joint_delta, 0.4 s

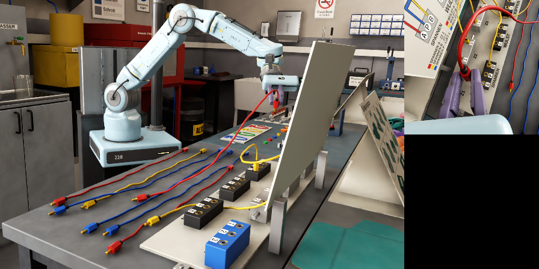R joints -40 37 0 79 -74 67 -100, 632 312 239, 67 -34 -66, -46 -89 -1, 15. Torso joints 522. Camera 1506 -349 393, -87 43 -24, 43 90 4

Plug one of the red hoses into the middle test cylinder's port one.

R483620408453314372697485
